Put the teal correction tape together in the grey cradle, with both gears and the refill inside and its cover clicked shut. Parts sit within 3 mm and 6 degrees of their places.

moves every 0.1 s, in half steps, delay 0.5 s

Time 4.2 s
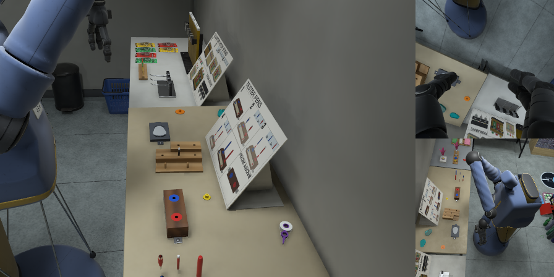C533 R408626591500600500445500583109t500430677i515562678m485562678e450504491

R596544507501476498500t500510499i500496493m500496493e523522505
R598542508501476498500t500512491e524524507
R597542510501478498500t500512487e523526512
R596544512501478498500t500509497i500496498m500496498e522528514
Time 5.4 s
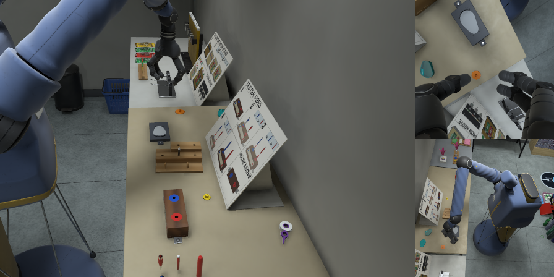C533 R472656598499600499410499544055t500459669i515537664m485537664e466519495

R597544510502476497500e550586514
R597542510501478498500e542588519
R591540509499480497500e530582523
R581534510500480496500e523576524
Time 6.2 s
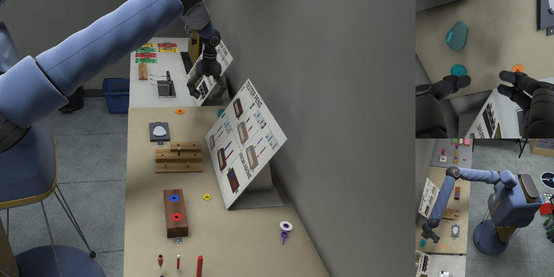C533 R515675603499600500400499510054t500461663i515537664m485537664e487549500

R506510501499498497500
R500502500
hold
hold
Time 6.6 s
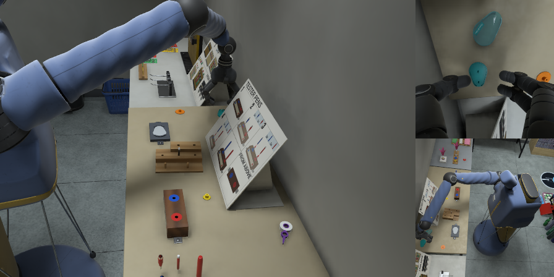C533 R530682605499600500400499497054t500461663i515537664m485537664e491563504

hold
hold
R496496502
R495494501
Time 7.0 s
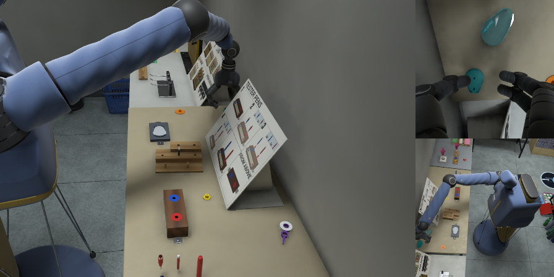C533 R533685605500600500400500494054t500461663i515537664m485537664e491566505

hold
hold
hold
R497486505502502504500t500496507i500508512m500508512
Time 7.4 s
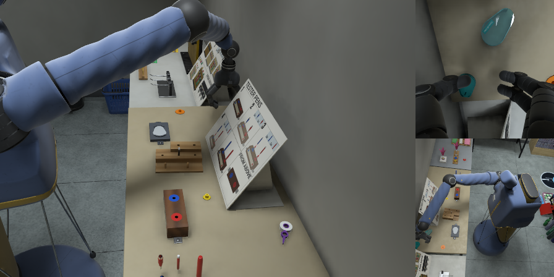C533 R533685605500600500400500494054t500461663i515537664m485537664e491566505

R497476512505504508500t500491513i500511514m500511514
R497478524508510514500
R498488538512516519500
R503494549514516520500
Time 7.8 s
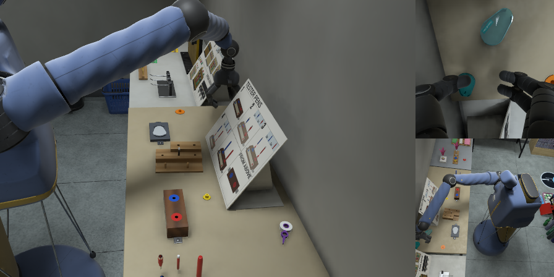C533 R533684605500600500400500495054t500461663i515537664m485537664e491566505

R508496547511512516500
R508502537506508509500t500499500
R504508524503506502500t500498500
R500506512
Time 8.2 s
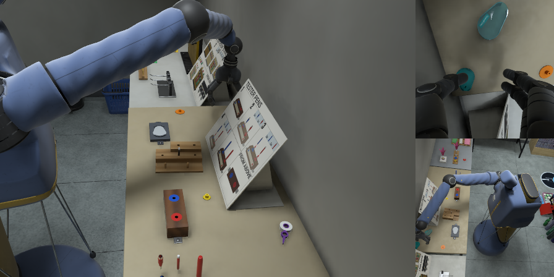C533 R532681609493600504400493500074t500452676i515548678m485548678e492567505

hold
hold
hold
hold
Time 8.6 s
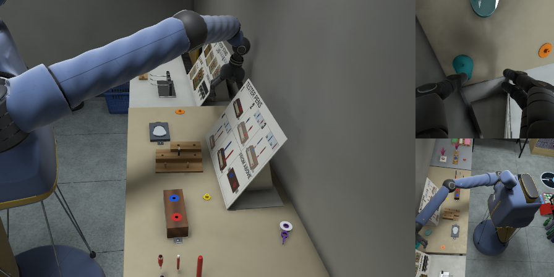C533 R534681618483598511402482507075t500452677i515548678m485548678e491576510

R498514496
R497528493
R498530496
R498520499
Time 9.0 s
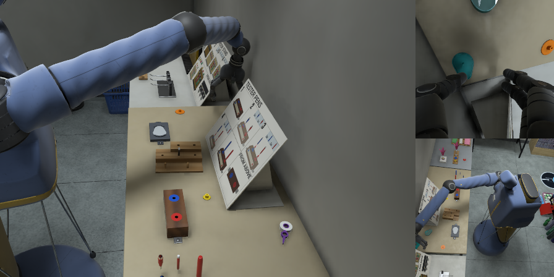C533 R534682619484598512402483508076t500450677i515548678m485548678e490577512

R497516501
R497512498
R497506498
R497504498
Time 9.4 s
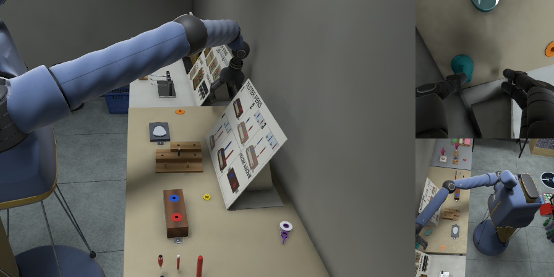C533 R534686619483598512402482508076t500450677i515548678m485548678e491579511

R492504498
R485504493
R476504490
R467502485
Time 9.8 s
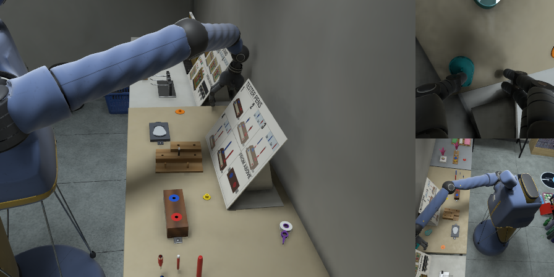C533 R534689619484598512402483508075t500451677i515548678m485548678e492581511

R460502480
R458502481
R459502482t500501501
R463502484
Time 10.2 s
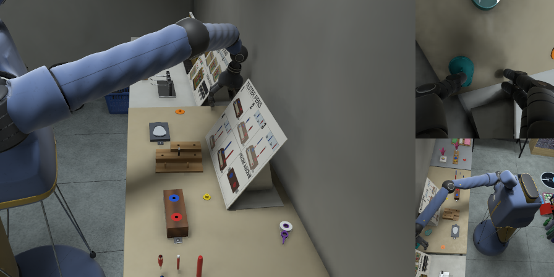C533 R533690618485598512402484508076t500450676i515548678m485548678e493581510

R471502487
R479502492t500502500
R488500497
R493494500
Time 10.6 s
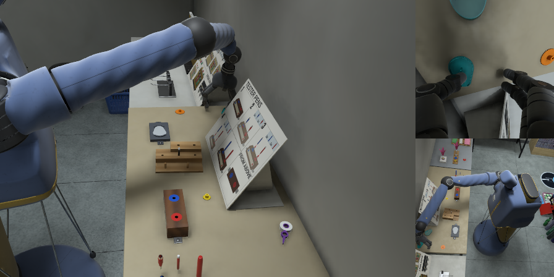C533 R526690614485598512402484508077t500450676i515548678m485548678e497578502

R496486500
R496480500
R496484500
R497492501t500499500
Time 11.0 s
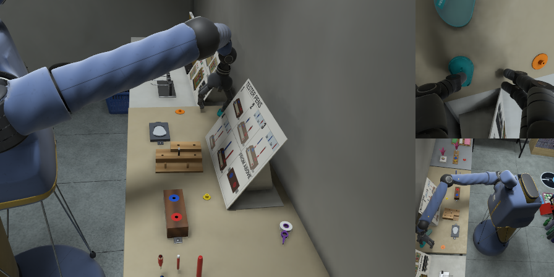C533 R521690612485598512402484508076t500450677i515548678m485548678e500576498

hold
hold
R507496497498498496500t500504495i500496496m500496496
R519494493494496494500t500509489i500489486m500489486
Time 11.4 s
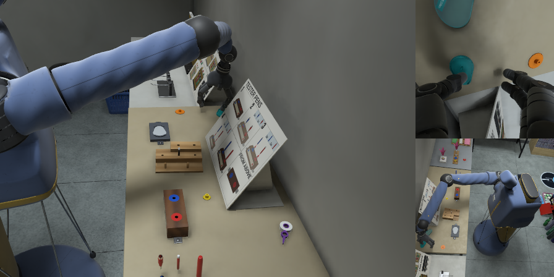C533 R521687612484598512402483508075t500451677i515548678m485548678e500575497

R530494490489494487500t500510492i500496498m500496498
R536498491486492480500t500511498i500493499m500493499
R536496491486492480500t500501498i500498495m500498495e460484550
R531498491489494484500t500503498i500498499m500498499
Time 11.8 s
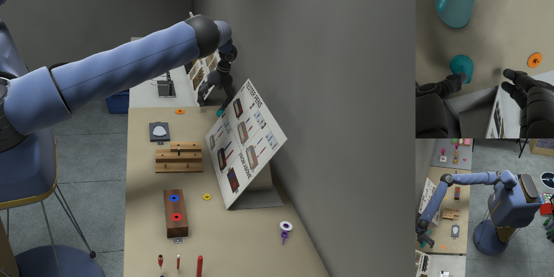C533 R521687612484598512402483508075t500451677i515548678m485548678e500575497

R521504492493496489500t500507498i500494498m500494498
R510512495497498493500t500498497i500501496m500501496
R504508498499498497500t500500499i500499498m500499498
Rt500506497i500494497m500494497
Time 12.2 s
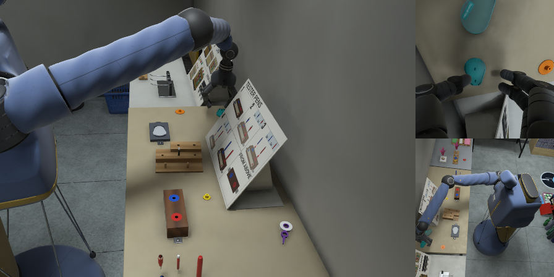C533 R528687610493600504400493504053t500463669i515539672m485539672e495572503

Rt500497499i500503500m500503500
Rt500501499i500498498m500498498
R498498499t500493500i500505499m500505499
R498504499i500503499m500503499
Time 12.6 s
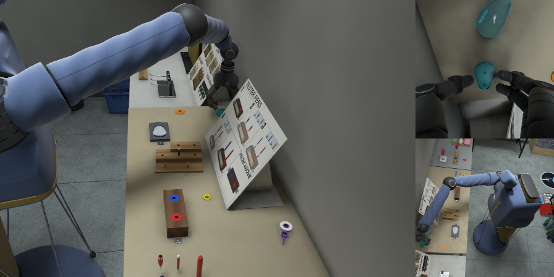C533 R533688608500600500400500501047t500465665i515535667m485535667e491571508

R497512501500498500500
R496516500
R496516500e505526503
R498514499e507532504
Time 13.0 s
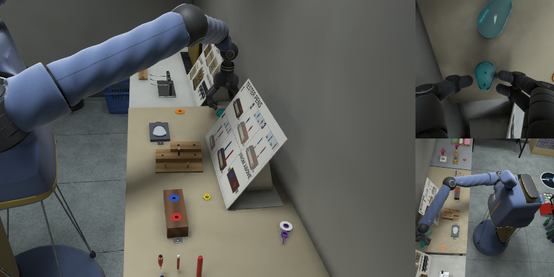C533 R533688608500600500400500501046t500466664i515534666m485534666e491571508

R498514499t500502497i500497495m500497495e506532506
R498512499t500502499i500499500m500499500e503526507
R498512499t500504498i500498500m500498500
R498510499t500501498i500501500m500501500
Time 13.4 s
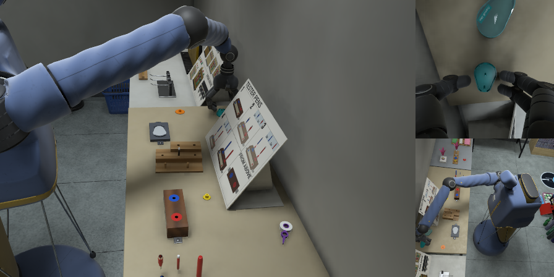C533 R532691608500600500400500500054t500461664i515538665m485538665e491572508

R497506501t500500501i500498498m500498498
R497504501t500501501i500497498m500497498
R498502499t500499500i500499498m500499498
Ri500501500m500501500
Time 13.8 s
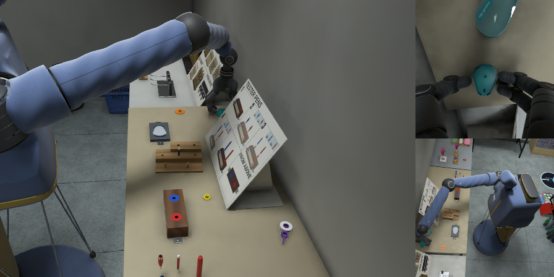C533 R533695608500600500400500500051t500463662i515536663m485536663e493577508

Rt500502498i500499499m500499499
Rt500504498i500497499m500497499
hold
Rt500503499i500497499
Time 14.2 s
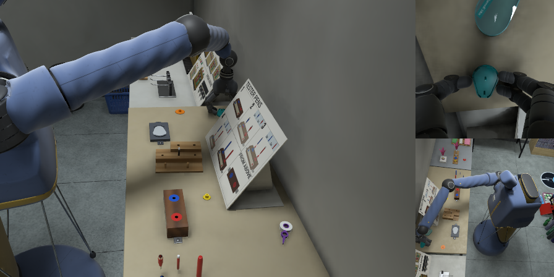C533 R533696608500600500400500500047t500465662i515534662m485534662e493578508

Rt500506497i500493498m500494498
Rm500495498
hold
hold
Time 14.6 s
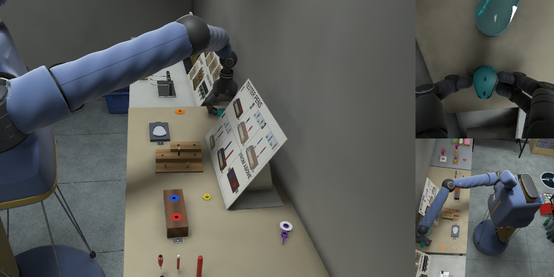C533 R533697608500600500400500500044t500466659i515533661m485533661e493578508

R496486500
R495470497
R488454493500498500500
R479446485
R465448474500498500500
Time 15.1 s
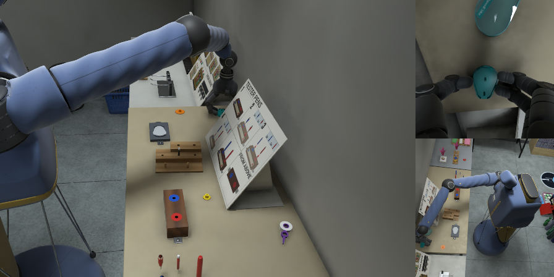C533 R533697608500600500400500500043t500466659i515533661m485531660e493578508

R451456465500496500500
R434466450500494500500
R421474442499494502500e521460438
R414484438499494502500
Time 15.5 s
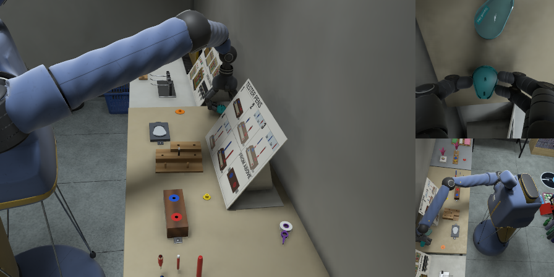C533 R531690607500600500400500499043t500466659i515533661m485531660e493574506

R412492437499494502500
R410498436498494503500
R410500433498494503500
R409502435499494502500e515490453
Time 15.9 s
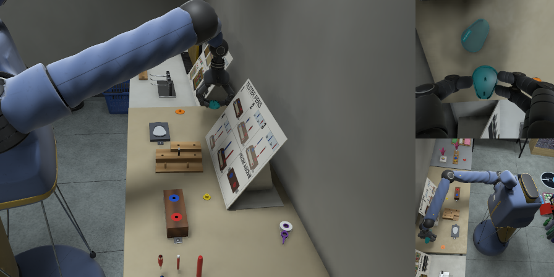C533 R520682598501600501400501496043t500466659i515533661m485531660e497564495

R410504436499492502500e512490458
R412508437498492503500e512496465
R414512438498494503500
R418516443499496502500
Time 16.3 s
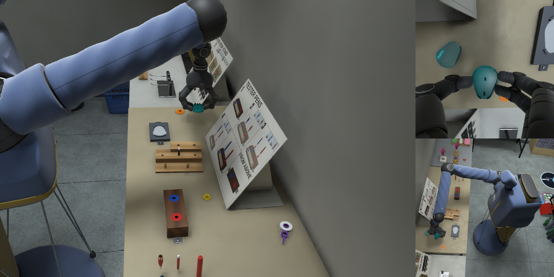C533 R502680584501600501400501492043t500466659i515533661m485531660e502558481

R426518448499496502500
R438520455496496502500
R453520466496496502500e505510496
R466520479499496502500e504510498
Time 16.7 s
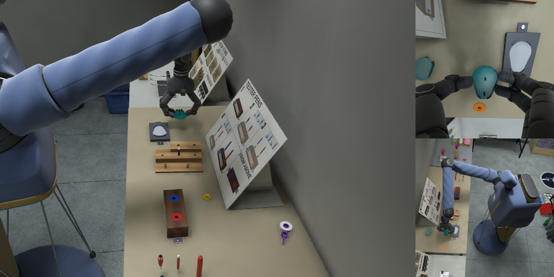C533 R483682570501600501401501486043t500466659i515533661m485531660e505555471

R480518487
R490510494
R496502500
hold
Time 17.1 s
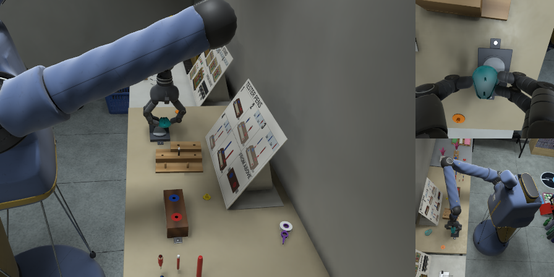C533 R470686559501600500401501484043t500466659i515533661m485531660e507557466

hold
R499502502
R500506500
R500506500
